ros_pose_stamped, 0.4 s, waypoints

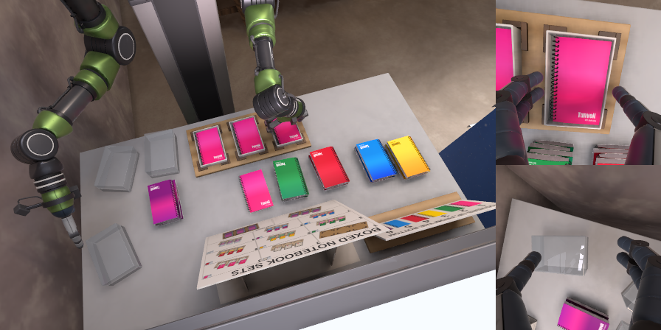R 468 -421 160, 30 -29 -91, -91 -37 -19, 102, tips 0 -60 146, 12 59 147, -12 59 146. L 275 245 49, -24 0 -97, 1 100 0, 92, tips 0 55 145, 12 -54 147, -12 -54 147. Base. Camera 755 26 881, -40 6 -91, 27 96 -6
right_pose: {position: {x: 0.4678, y: -0.4207, z: 0.1603}, orientation: {x: 0.801, y: -0.559, z: 0.213, w: 0.032}}
right_gripper: {position: 0.1018}
right_thumb: {thumb_x: 0.0000, thumb_y: -0.0598, thumb_z: 0.1455}
right_index: {index_x: 0.0115, index_y: 0.0587, index_z: 0.1467}
right_middle: {middle_x: -0.0115, middle_y: 0.0595, middle_z: 0.1464}
left_pose: {position: {x: 0.2747, y: 0.2447, z: 0.0490}, orientation: {x: -0.003, y: -0.992, z: 0.001, w: 0.123}}
left_gripper: {position: 0.0923}
left_thumb: {thumb_x: 0.0000, thumb_y: 0.0553, thumb_z: 0.1455}
left_index: {index_x: 0.0115, index_y: -0.0539, index_z: 0.1469}
left_middle: {middle_x: -0.0115, middle_y: -0.0543, middle_z: 0.1467}
base: {forward: 0.0000, left: 0.0000, turn_left: 0.000}

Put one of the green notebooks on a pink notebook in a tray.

right_pose: {position: {x: 0.4677, y: -0.4209, z: 0.1603}, orientation: {x: 0.801, y: -0.559, z: 0.213, w: 0.032}}
right_gripper: {position: 0.1022}
right_thumb: {thumb_x: 0.0000, thumb_y: -0.0600, thumb_z: 0.1455}
right_index: {index_x: 0.0115, index_y: 0.0591, index_z: 0.1467}
right_middle: {middle_x: -0.0115, middle_y: 0.0599, middle_z: 0.1465}
left_pose: {position: {x: 0.2992, y: 0.2396, z: 0.1033}, orientation: {x: -0.008, y: -0.996, z: 0.000, w: 0.091}}
left_gripper: {position: 0.0982}
left_thumb: {thumb_x: 0.0000, thumb_y: 0.0583, thumb_z: 0.1455}
left_index: {index_x: 0.0115, index_y: -0.0569, index_z: 0.1469}
left_middle: {middle_x: -0.0115, middle_y: -0.0573, middle_z: 0.1467}
base: {forward: 0.0001, left: -0.0001, turn_left: 0.000}
